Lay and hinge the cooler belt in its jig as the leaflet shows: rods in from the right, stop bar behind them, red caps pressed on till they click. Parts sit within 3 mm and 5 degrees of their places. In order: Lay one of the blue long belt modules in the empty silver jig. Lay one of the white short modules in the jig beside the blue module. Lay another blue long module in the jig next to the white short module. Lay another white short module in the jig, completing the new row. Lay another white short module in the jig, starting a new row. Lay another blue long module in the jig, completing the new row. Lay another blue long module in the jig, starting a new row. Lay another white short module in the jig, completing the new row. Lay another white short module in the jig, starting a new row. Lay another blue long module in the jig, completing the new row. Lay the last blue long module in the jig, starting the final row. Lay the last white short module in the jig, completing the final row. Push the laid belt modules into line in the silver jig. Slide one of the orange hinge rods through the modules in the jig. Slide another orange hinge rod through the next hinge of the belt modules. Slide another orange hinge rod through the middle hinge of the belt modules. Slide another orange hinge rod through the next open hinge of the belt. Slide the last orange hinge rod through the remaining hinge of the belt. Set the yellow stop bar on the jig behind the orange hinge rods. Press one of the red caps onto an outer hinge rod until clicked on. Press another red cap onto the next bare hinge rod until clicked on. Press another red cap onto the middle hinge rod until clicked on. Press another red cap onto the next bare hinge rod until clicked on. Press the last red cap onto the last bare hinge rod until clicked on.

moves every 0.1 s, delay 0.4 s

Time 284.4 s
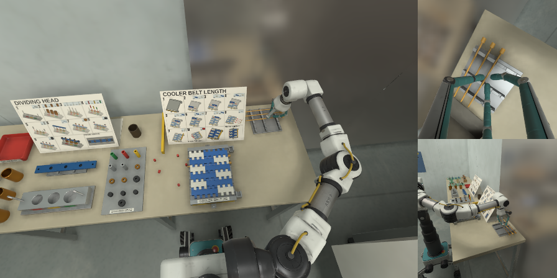C561 R587734420496596526512526404017t500485700i513507699m487507699e612667314 E494560

R498518501
R498522502
R498521503
R498516502
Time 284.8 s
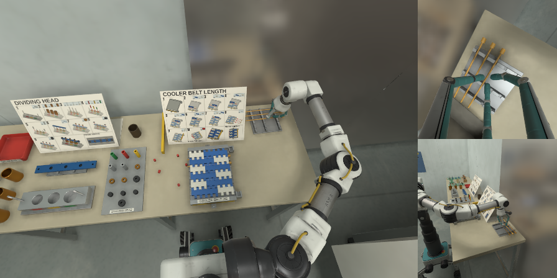C561 R587735420497596526512527404017t500485700i513507699m487507699e612668314 E494560

R498508501
R499503499
hold
hold
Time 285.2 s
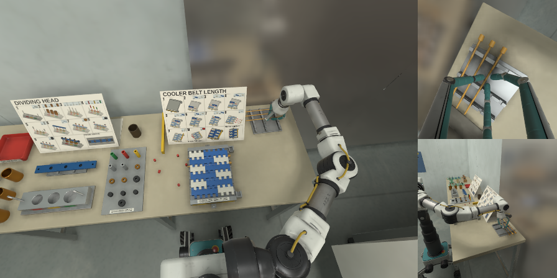C561 R587742422496596526512526404017t500485700i513507699m487507699e611671315 E494560

hold
R499498499t500505500i496498500m504498500
hold
Rt500505500m504498500
Rt500501500i496498500m504497500
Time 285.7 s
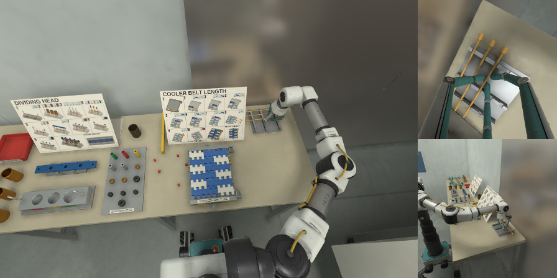C561 R587744422497596526512527404017t500485700i513507699m487507699e610671315 E494560

Rm504497500
Ri501500500m505497499
Rm505496499
Rt500504499i497498499m504497498
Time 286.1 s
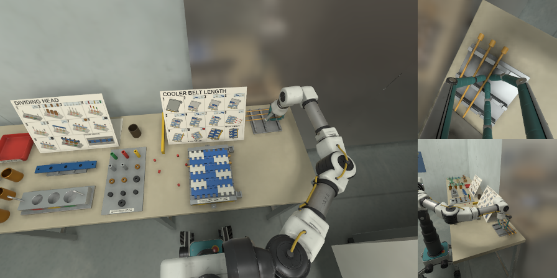C561 R587743422497596526512527404009t500489700i510506699m491506700e610671315 E494560

Rt500507497i491495497m507495496
hold
Ri495496498m506495497
hold
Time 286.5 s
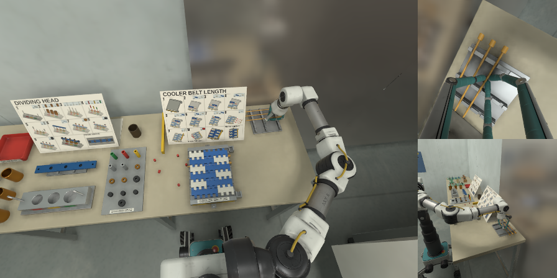C561 R587743422497596526512527404007t500489700i509506699m494504700e610671315 E494560

hold
R499495498
R499490497
R500485491
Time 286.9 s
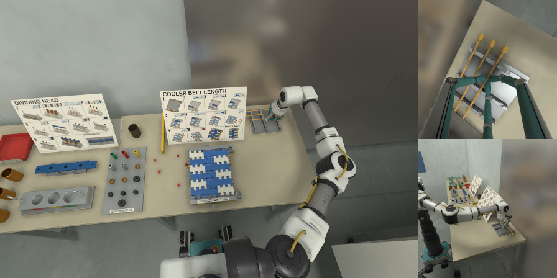C561 R587743422497596526512527404003t500490699i506504699m495504699e610671315 E494560

R500482482
R502484468
R503487454i496496498m505494498e533492466
R505492442
R505496435
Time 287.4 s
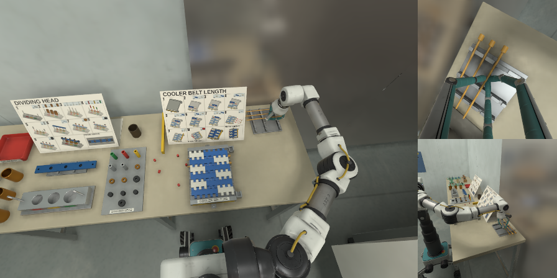C561 R587740420497596526512527404003t500490699i506504699m495504699e613670313 E494560

R505498432
R504499431
R499499432497500500500
R492499434495500500500
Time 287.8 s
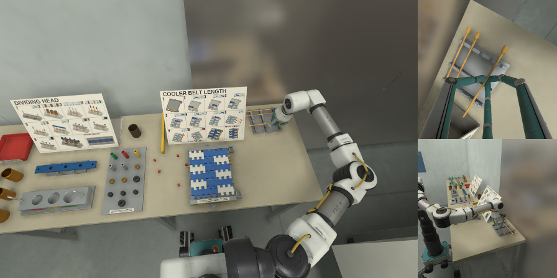C561 R589737403497596527512527405003t500490699i506504699m495504699e624667300 E494560

R482498438492500499500
R473498441490501499500
R466498443487501499500
R463499445486501499500i497495499
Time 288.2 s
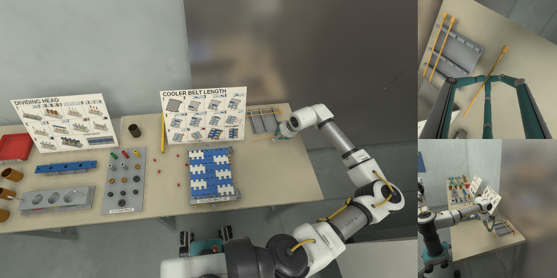C560 R589737381497597526512526404003t500490699i506504699m495504699e634664285 E494560

R462500448486501499500
R462502452488501499500
R465506461490501499500
R469508471492501499500e494504513
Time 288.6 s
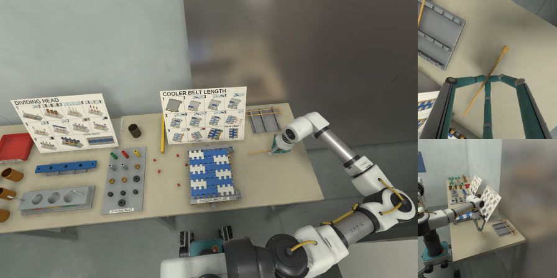C560 R580737362499599514511514402003t500490699i506504699m495504699e635663282 E494560

R476509482
R484507491
R491504496
R495501498
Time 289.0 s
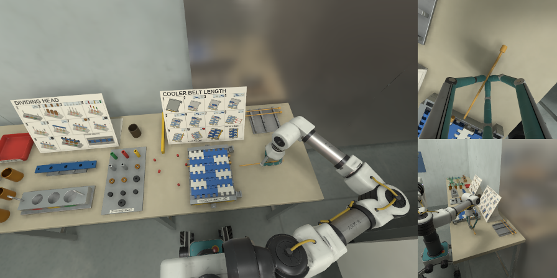C560 R568739347500600502510502400003t500489699i506504699m496504699e633665286 E494560

hold
hold
R499499499t500506499i497496498m504493498
hold
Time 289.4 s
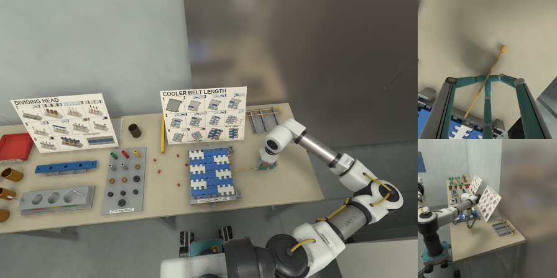C560 R564741345500600500509500400003t500489699i506504699m496504699e632666288 E494560

hold
hold
R498499499500501499500
R496499499501502499500
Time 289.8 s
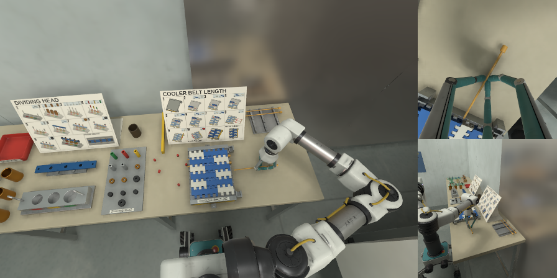C560 R564741345500600500509500400003t500489700i506503699m495503699e632666288 E494560

R495499498501503498500
R494499498
R495499498500502499500
hold
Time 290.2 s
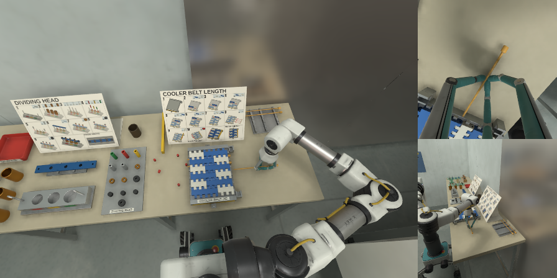C560 R564741345501600500508500400003t500489700i506503699m495503699e632666289 E494560

hold
hold
R501497499
R503497499
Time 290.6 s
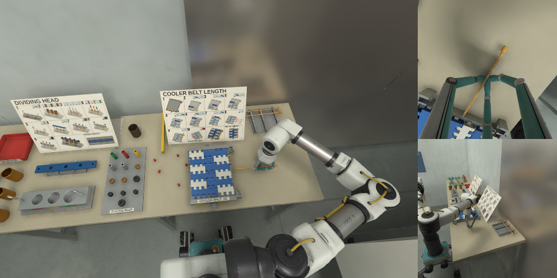C561 R563741345502600500506500400003t500489700i506503699m495503699e631666290 E494560

R503497499500499501500
R501498499500498502500
R498499499500498503500
R496500499500498503500t500507497i495497498m506497497
hold
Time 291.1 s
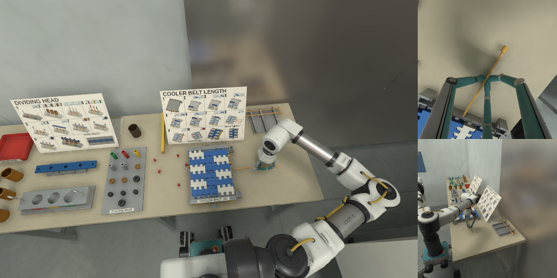C561 R564741345502600500506500400003t500489700i506503699m495503699e632666289 E494560

hold
hold
R499499498i495496498m505494498
hold
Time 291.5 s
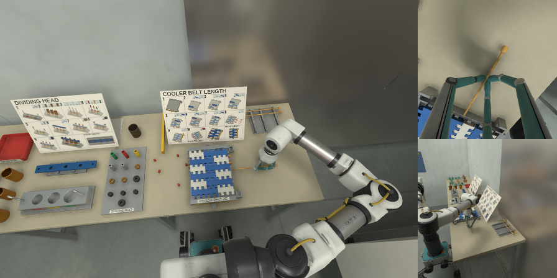C560 R563741345499600500508500400003t500490699i506504699m496504699e632666288 E494560

hold
hold
R498499499
R496500500
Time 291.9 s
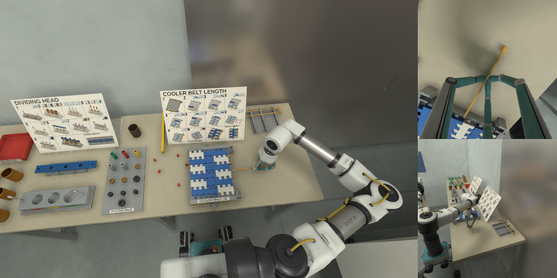C561 R563741345498600500508500400003t500490699i506504699m495504699e632666288 E494560

R495501500
R494501501
R493500500
R491500499
R491499499
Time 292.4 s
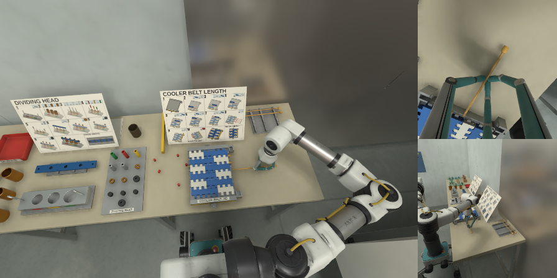C560 R562742345498600500508500400003t500490699i506504699m495504699e632666289 E494560

R492499499
hold
hold
hold
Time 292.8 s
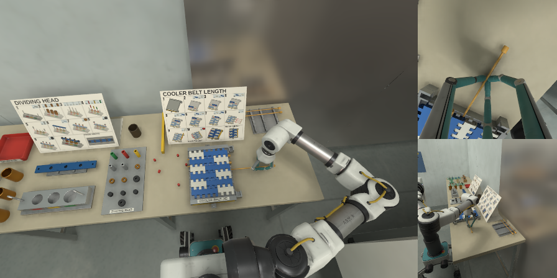C560 R560742345498600500508500400003t500490699i506504699m495504699e631667290 E494560

R499498498
R502498499
R505498499
R508499500
R509499500
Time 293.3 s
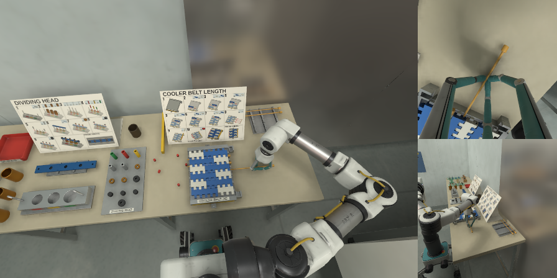C561 R559742345498600500508500400003t500489699i506504699m496504699e630667291 E494560

R507499500
R504499499
Rt500505499m505494497
hold
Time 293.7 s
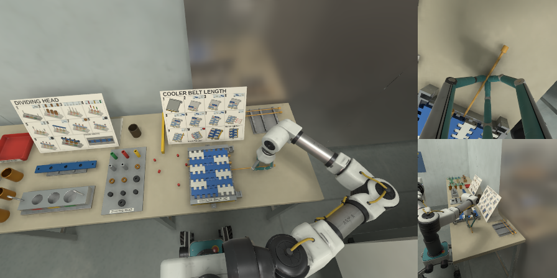C561 R562742345498600500508500400003t500489699i506504699m495504699e632667289 E494560

hold
R502498499t500507497m506496497
R503497499
R503495499
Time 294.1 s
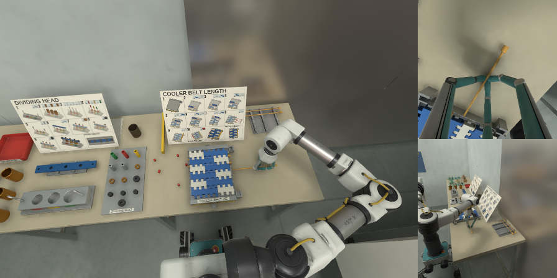C560 R563742345498600500508500400003t500489700i505503699m495503699e632666288 E494560

R500495498
R497495498
R495497498
R495497498
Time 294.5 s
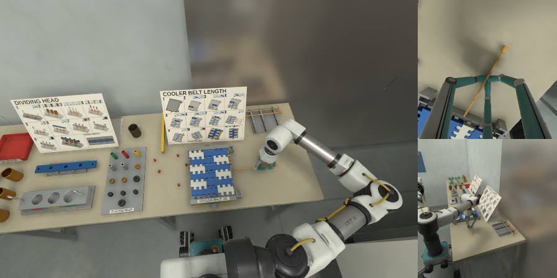C560 R564742345498600500508500400003t500489699i505504699m495504699e632666288 E494560

hold
hold
hold
R497500499
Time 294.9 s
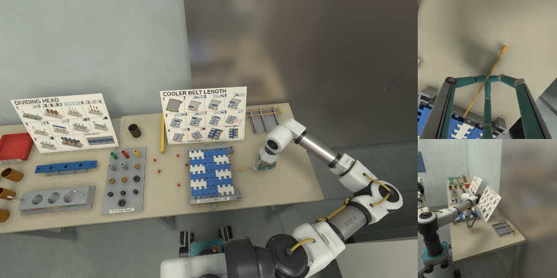C560 R563741345498600500508500400003t500489699i505504699m495504699e632666288 E494560

R496500499
R494501499
R493500498
R491500498
R491500498
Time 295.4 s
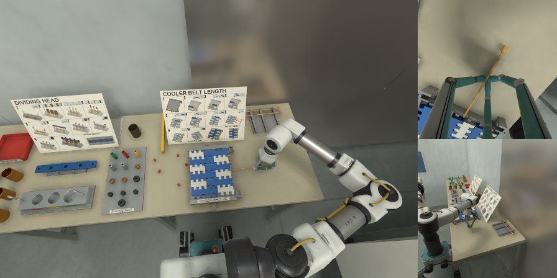C560 R562741345498600500508500400003t500489699i505504699m495504699e632666288 E494560

R492499498
R493499498
hold
hold
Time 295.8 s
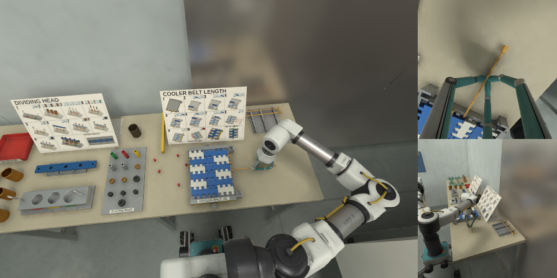C560 R560741345498600500508500400003t500489699i505504699m495504699e631667290 E494560

hold
Rt500506499i495497498
hold
hold
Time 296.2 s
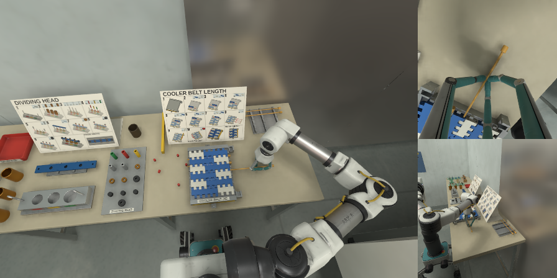C561 R559741344498600500508500400003t500489699i505504699m495504699e631667291 E494560

R496499499
R492499498
R486499497
R481499497
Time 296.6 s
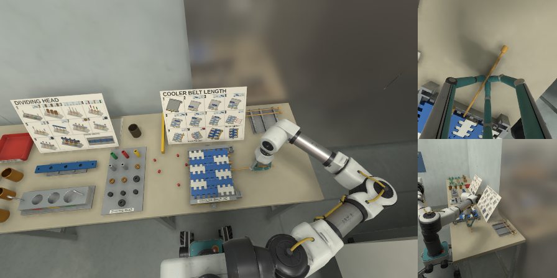C561 R559741344498600500508500400003t500489700i505504699m495504699e631667291 E494560

R476498496
R471498496500501500500
R467499495
R464499495
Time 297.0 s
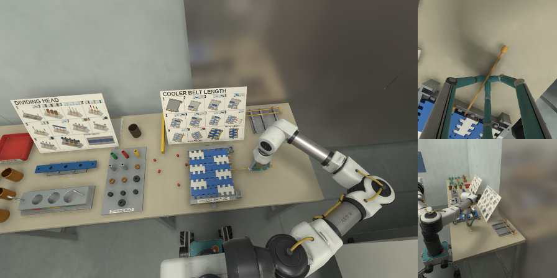C560 R555741344498600500508500400003t500489700i505504699m495504699e629668293 E494560

R464499495e482504523
R465499496
R471499496
R477498497
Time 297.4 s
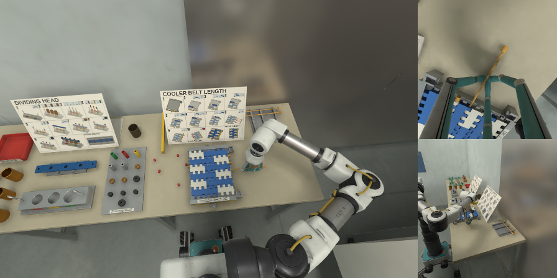C561 R545741343498600500508500400003t500489700i505504699m495504699e624671300 E494560

Rm505494497
R493499498
hold
hold
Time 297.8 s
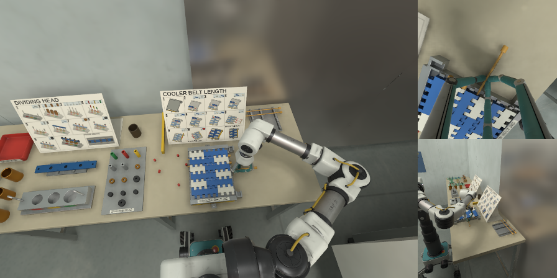C561 R536741342498600500508500400003t500489700i505504699m495504699e618672308 E494560

hold
Rt500504498i497497498m504496498
Rt500501500i499499500m501499500
Rt500499500i501500500m499500500
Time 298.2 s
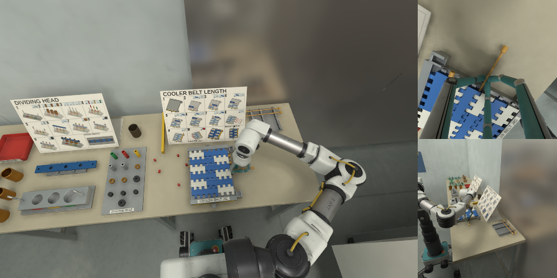C561 R534741342498600500508500400003t500489700i505504699m495504699e617672309 E494560

Rt500499500i501501500m499501500
Rt500498500i502501500m498501500
Rt500498500i502501500m498501500
Rt500497500i503501500m497501500
Rt500499500i503502500m496502500
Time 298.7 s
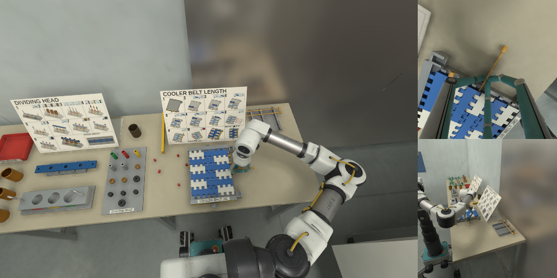C561 R534741342498600500508500400005t500488700i506504699m494504699e617672309 E494560

Ri503501500
Rt500501500i502501501
R499498499m498500500
R500494499i501500500m499500500
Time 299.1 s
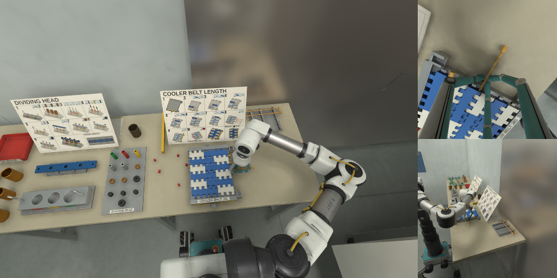C561 R534741342498600500508500400011t500485700i509506699m492506699e617672309 E494560

R502489499500499500500t500504500i498498500m502498500
R508485500500496500500t500504499i496497499m504498499
R514484501500492499500t500508497i490494497m509495497
R522488502501486499500t500502500i499500500m501500500
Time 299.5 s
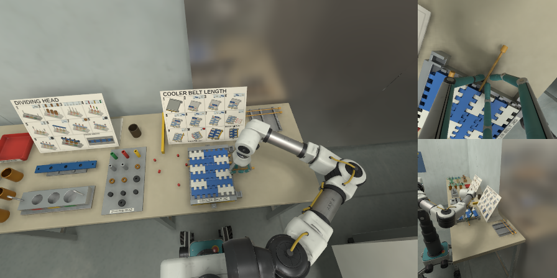C561 R534741342498600500508500400015t500486700i511507700m488507699e617672309 E494560

R528492503501481499500t500499501
R532496504500478499500
R534497504500476499500i502501501
R534498504500476499500
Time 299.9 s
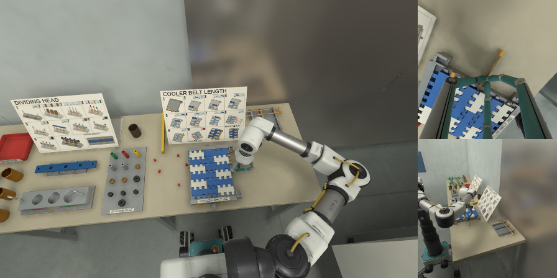C561 R538737342499600500515500401001t500492698i505503698m494504698e620670306 E494560

R534499504500476499500
R533504503500480499500
R531509503500485500500
R522514502
